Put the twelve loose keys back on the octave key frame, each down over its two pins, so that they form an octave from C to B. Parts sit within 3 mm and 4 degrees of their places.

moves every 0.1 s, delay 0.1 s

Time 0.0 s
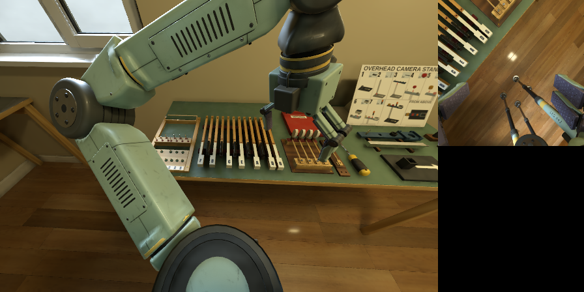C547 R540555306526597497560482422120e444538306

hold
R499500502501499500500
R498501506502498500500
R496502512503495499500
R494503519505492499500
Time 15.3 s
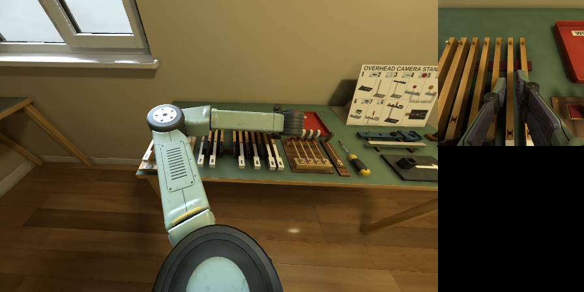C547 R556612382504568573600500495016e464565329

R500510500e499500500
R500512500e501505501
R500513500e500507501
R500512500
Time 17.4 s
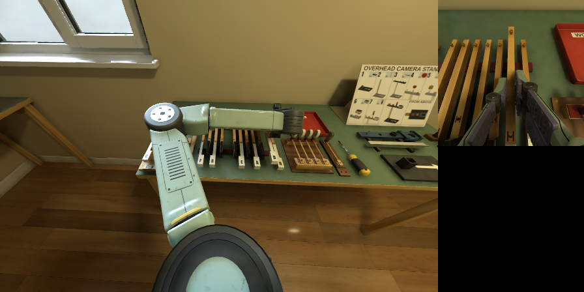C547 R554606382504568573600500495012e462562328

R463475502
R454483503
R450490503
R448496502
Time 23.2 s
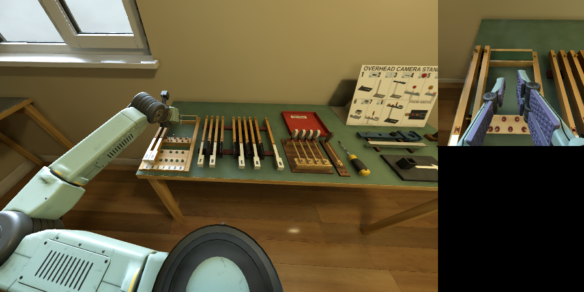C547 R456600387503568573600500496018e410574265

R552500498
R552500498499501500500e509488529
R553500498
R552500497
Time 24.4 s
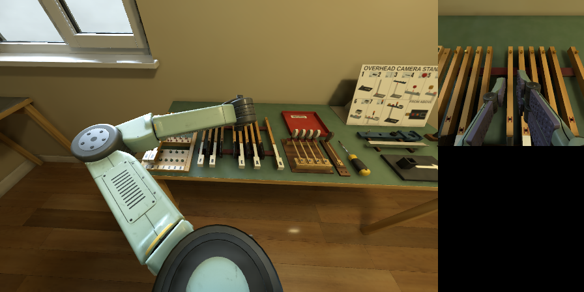C547 R523605384503570572600500495018e436565310

R514519499
R505514500
R501507499
hold
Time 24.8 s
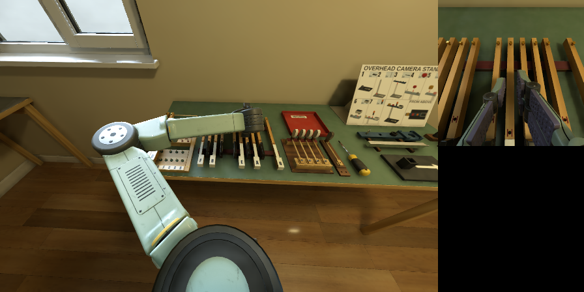C547 R527612383503569572600500495018e438568313

hold
hold
R499503501
R499506501
R499509500
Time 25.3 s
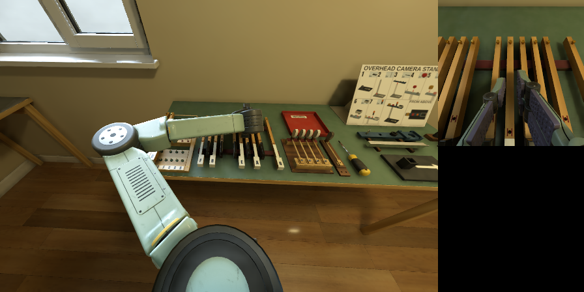C547 R526612384503570572600500495018e438569313

R500512500
R500513500
R500513500
R500508500
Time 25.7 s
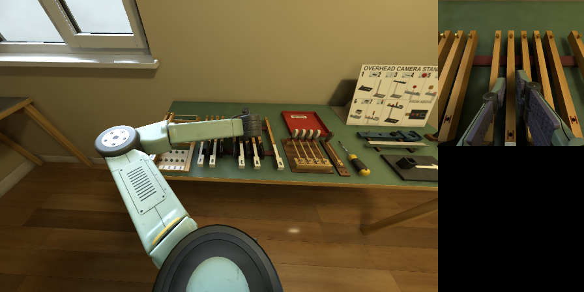C547 R526618384503570572600500495018e438572313

R500504500
hold
hold
R500500500500500500490
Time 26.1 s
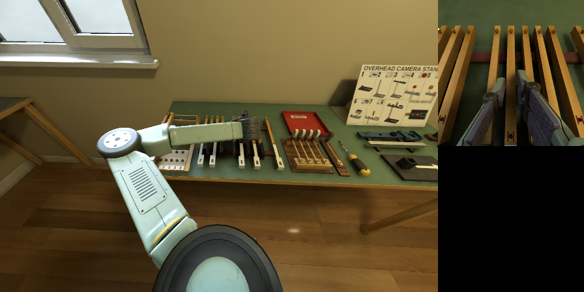C547 R526619384504570572600500495018e438572313

hold
hold
hold
hold
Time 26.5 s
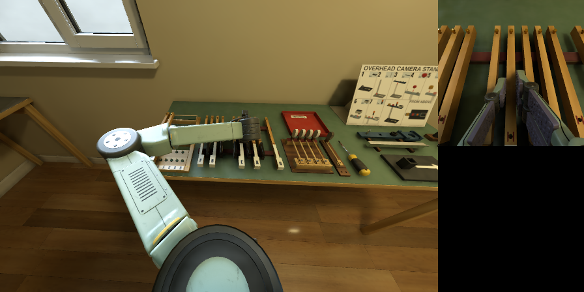C547 R526619384504570572600500495014e438572313

hold
R500499500
R500495500
R500490500
R500482500
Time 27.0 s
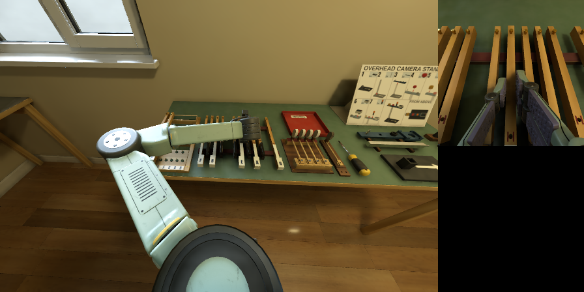C547 R526618384504569572600500495014e438571313

R499476500
R494472500
R486471500
R472475501e481487478
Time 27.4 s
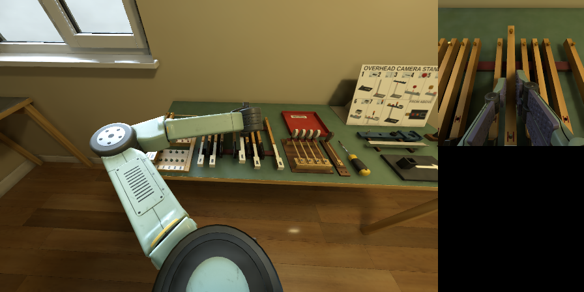C547 R525607384504570572600500495014e436566310

R459480502
R452488503
R449494503
R450498503
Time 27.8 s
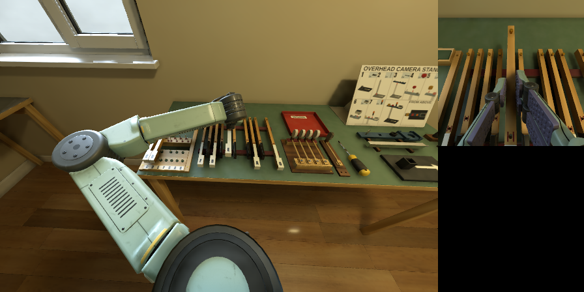C547 R506600385504570572600500495014e423565295

R449500502
R448500502
R449499502
R450500503
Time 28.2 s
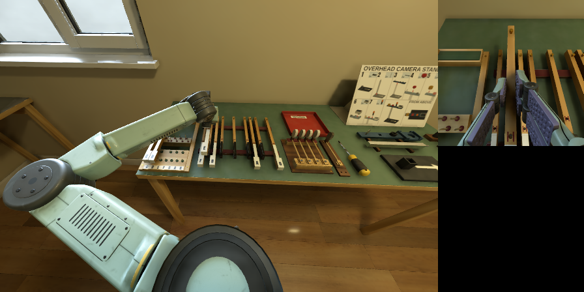C547 R484600386504569572600500495014e415570279

R448500503e489505468
R449500502e492504472
R449501502e493506474
R451504502
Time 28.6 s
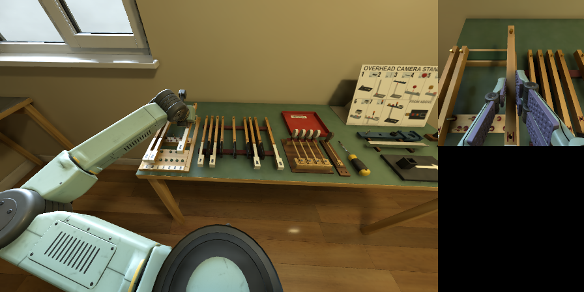C547 R461600387504570572600500495014e411572266

R453508502
R462512502
R472514501
R485513500
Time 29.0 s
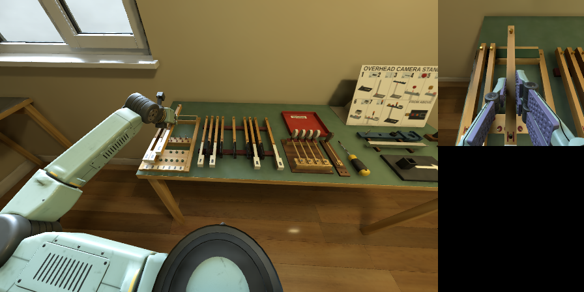C547 R443604388504569572600500494014e409577260

R495511500
R500506500
hold
hold
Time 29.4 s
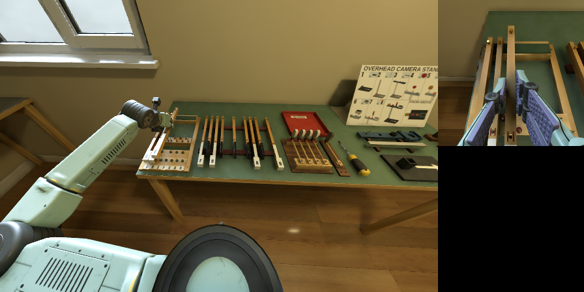C547 R440608388504569572600500495014e409579259

hold
R501502501
R501505501
R500506501
R500505500
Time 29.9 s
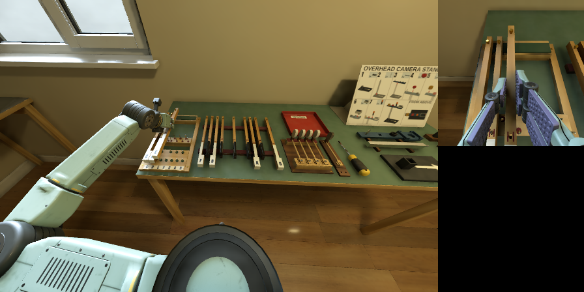C547 R440609388504569572600500495014e409580260

R500505500
R500505500
R500504500
R500504500
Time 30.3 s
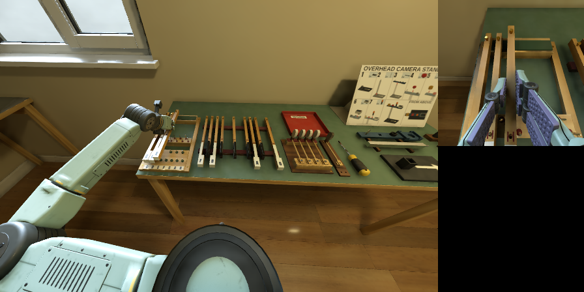C547 R440611388504569572600500495014e409581260

R500505500
R500505500
R500505499
R500505499
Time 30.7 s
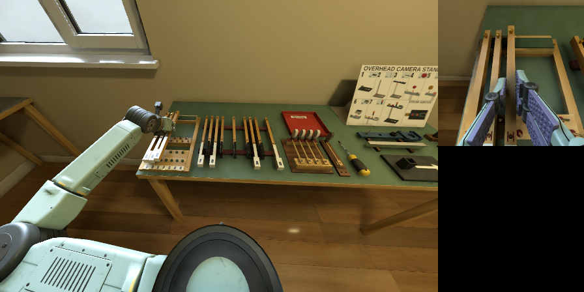C547 R440613388504569572600500495014e409582259

R500505500
R500505501
R500503500
hold
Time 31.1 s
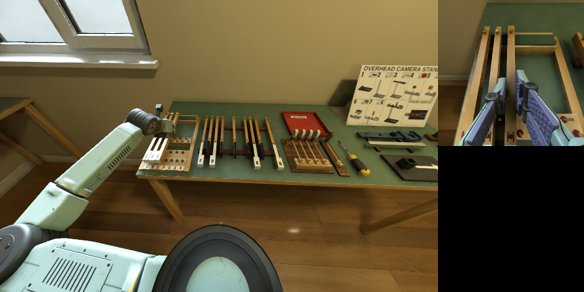C547 R440616388504569572600500495014e409584259

R500500500
hold
R500500500500500500510
R500500500500500500504
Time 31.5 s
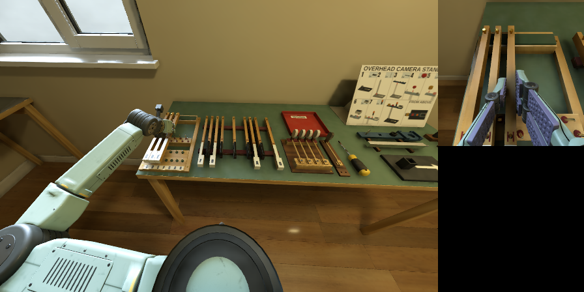C547 R440616388504570572600500495015e409584259

hold
R501497500
R501492500
R500484500
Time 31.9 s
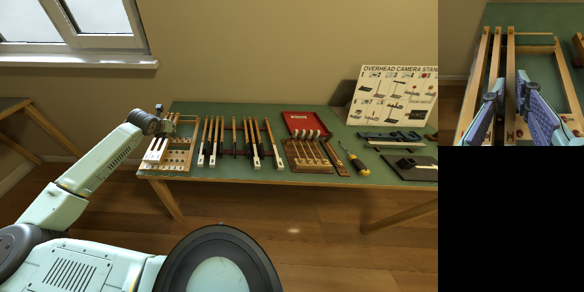C547 R441614388504569572600500495018e409583259

R500478500
R511480500496500500500
R524484500492500501496
R532490500488500501500
